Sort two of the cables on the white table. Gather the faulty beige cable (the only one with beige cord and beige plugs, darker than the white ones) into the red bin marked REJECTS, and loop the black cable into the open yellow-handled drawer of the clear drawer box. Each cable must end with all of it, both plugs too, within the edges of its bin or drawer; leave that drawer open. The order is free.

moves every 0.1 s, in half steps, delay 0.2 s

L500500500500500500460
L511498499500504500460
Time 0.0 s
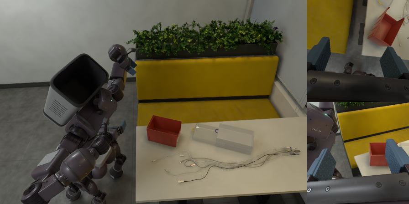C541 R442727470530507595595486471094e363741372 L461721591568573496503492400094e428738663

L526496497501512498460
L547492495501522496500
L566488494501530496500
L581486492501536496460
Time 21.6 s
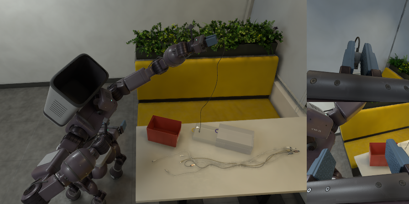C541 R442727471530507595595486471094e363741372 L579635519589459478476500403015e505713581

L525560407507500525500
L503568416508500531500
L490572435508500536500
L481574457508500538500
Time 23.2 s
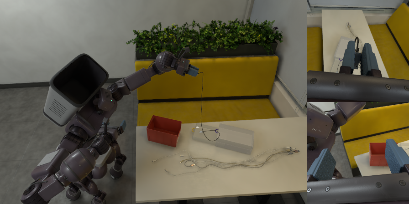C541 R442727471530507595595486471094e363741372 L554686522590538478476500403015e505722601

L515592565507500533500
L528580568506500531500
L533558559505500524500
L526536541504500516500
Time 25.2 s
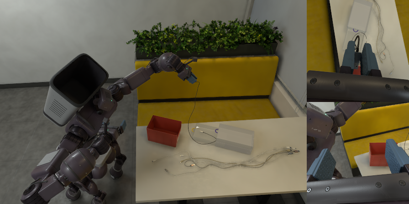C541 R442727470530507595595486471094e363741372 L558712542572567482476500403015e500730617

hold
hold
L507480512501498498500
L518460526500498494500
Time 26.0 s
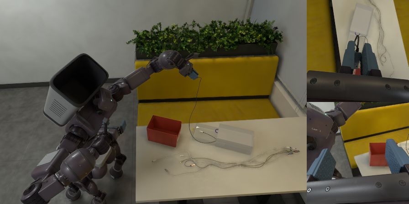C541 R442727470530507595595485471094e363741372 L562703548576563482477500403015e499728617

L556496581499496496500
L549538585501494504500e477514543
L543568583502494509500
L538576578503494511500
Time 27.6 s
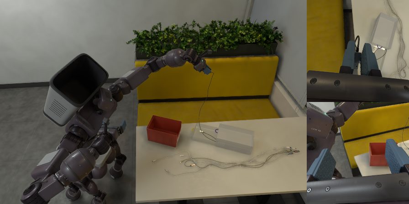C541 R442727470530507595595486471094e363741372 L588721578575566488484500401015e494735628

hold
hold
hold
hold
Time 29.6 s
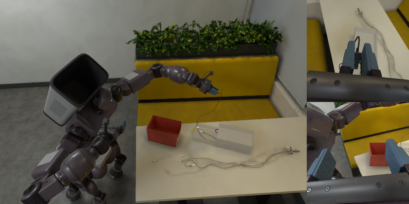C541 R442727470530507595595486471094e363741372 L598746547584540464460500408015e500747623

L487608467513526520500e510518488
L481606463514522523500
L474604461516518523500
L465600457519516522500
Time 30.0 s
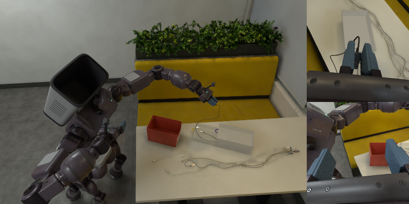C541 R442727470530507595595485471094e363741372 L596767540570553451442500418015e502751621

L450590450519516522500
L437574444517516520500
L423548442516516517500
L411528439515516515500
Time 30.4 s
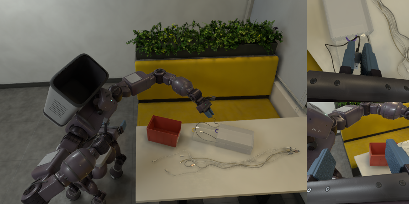C541 R442727470530507595595486471094e363741372 L588786531554568451433500426015e505756616

L404504441513514512500e506486487
L402492443510514509500
L405480446509516507500
L411478449507516506500
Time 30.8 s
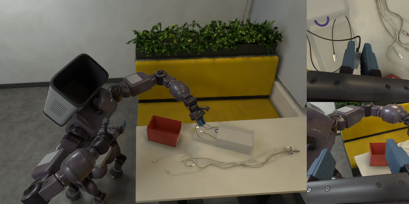C541 R442727471530507595595486471094e363741372 L573791520544577453427500432015e506756614

L431478459505514506500
L452484472503512503500
L477490485501508502500
L491498493
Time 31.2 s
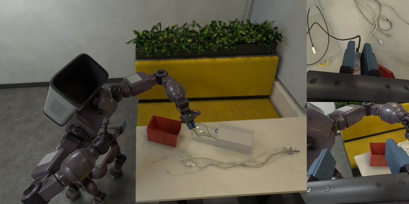C541 R442727470530507595595486471094e363741372 L554786509535581453419500441015e508753611

hold
hold
hold
hold
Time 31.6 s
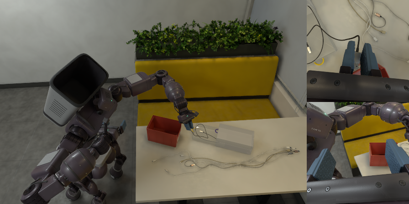C541 R442727470530507595595486471094e363741372 L552786508533582452418500443015e508753611

hold
hold
L514514496502504501500
L530528490504506501500
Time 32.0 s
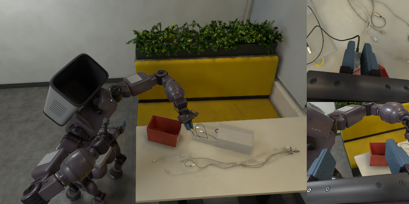C541 R442727470530507595595486471094e363741372 L552786508533581452418500443015e508753611

L551550481505512504500
L565560477505516504500e520528454
L570568474503520503500
L569568478502522501500
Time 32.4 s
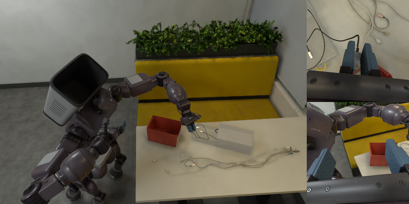C541 R442727470531507595595486471094e363741372 L558791506530583453415500447015e510756607

L560564507501520498500
L550554543497516497500
L536540577
L525532595
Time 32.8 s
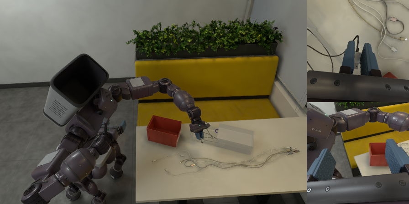C541 R442727470530507595595486471094e363741372 L573806504521584450408500461015e513765598

L517532599498494499500
L516536596498490499500
L519542585498486499500
L519540570500484500500e484500535
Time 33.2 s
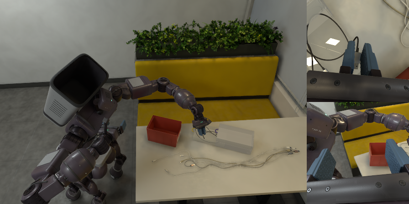C541 R442727470530507595595485471094e363741372 L577813523522583449408500461015e508768611

L516536554502484501500
L513526541502488501500
L508516523500492500500
hold
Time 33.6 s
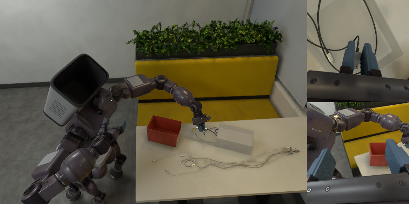C541 R442727471530507595595486471094e363741372 L581821536527583451412500452015e505768616

L500500500500500500500
hold
hold
L499508498500500500510
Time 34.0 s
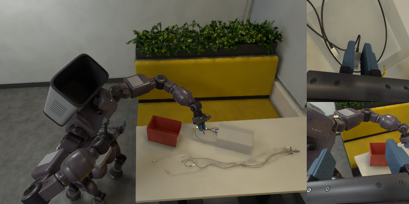C541 R442727470530507595595486471094e363741372 L582822538528583452414500450015e505768617

L499512498
L500512500
hold
hold
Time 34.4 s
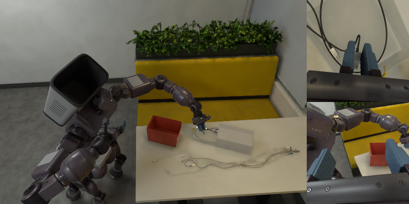C541 R442727470530507595595486471094e363741372 L581824538528583452414500450024e505769616

hold
hold
hold
hold
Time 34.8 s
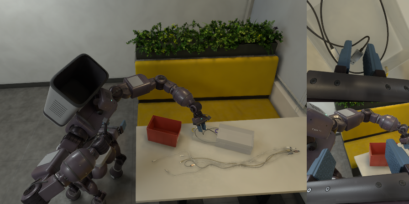C541 R442727470530507595595486471094e363741372 L582824538528583452414500450025e505769616

R512510489504506501460 L498482501
R526524476506514502460 L497464503
R541540460512522501460 L498442506
R552552448515530500500 L497434510
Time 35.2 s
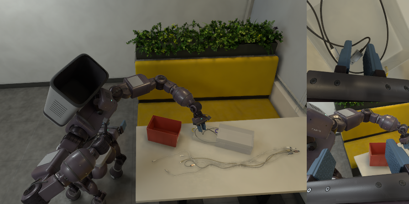C541 R444728469533506594594487468094e362743371 L581822538528583451414500450025e505767617

R561560440518534503460 L496430522500498500500
R564562437518536503460 L490436535500494500500
R566562438518536503466 L487440559500488500500
R566562438518536503500 L484448579500484500500
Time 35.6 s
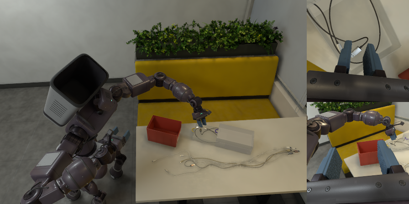C541 R454739458551497586585492448054e359752370 L580809541529583452414500449025e502761622

R567564442515538504500 L484452591498482499500
R569566449512538508500 L484454593498482499500
R572568460509538511500 L483458589498482499500
R574568473506536514500 L486462579500484500500
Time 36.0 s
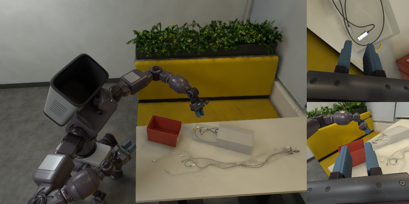C541 R467752446572489569569501428026e361767369 L577798557535582455420500440025e493753634

R574566490501534519500e568544501 L489472559500488500500
R574564504496532522500e579530500 L492482541500492500500
R569560520493530525500e593532504 L496492522
R566554529490528526500e604534509 L500496508500498500500
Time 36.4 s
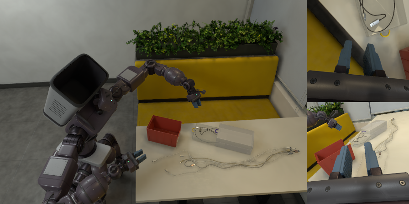C541 R482766442587496549549510413026e374778369 L574791571539582458427500432025e485746641

R566554538489524530500e614532516
R567554542486520533500e622526525
R568554547484514535500
R567556548483510537500
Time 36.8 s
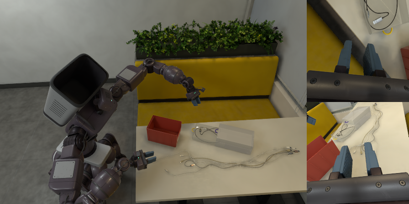C541 R496777448594515532530511405026e397785373 L574790573540582459428500431025e485746641

R568556547483504537500
R563554547483500537500
R560550544483494537500
R558548544484490535500
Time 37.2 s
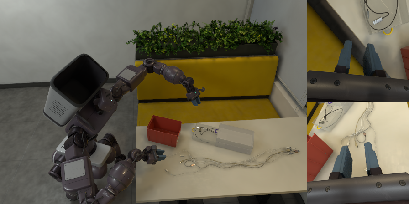C541 R510789458588542523522507403026e420786381 L574790573540582459428500431025e485746641

R557546541484488535500
R555546541486488535500
R554542538486488533500e574474553
R550540537487488532500e568478555
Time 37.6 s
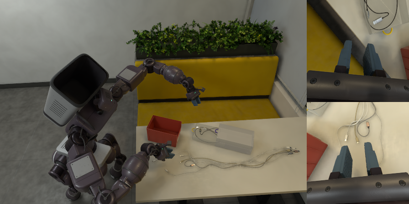C541 R522799467573565522528502404026e437783391 L574790573540582459428500431025e485746641

R540530528488490526500
R527522522493494519500
R514512510495496509500
R505506504
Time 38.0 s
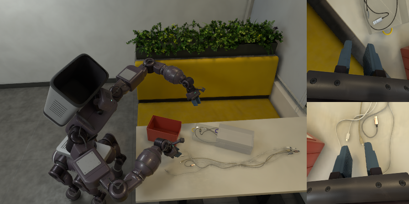C541 R531806473556580521535500406026e449779401 L574790573540582459428500431025e485746641

hold
hold
hold
R510518501500502500497
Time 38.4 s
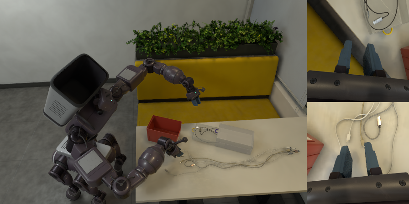C541 R533807474554582521536500407026e449779402 L574790573540582459428500431025e485746641

R520538502
R530560503
R535566502500502500500 L500502500
R528562504
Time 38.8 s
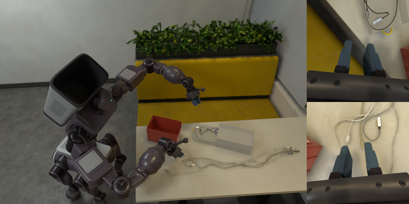C541 R535812474554582520535500406023e450783404 L574790573540582459428500431025e485746641

R518548501500502500500
R510538501
R506534502
R503532503
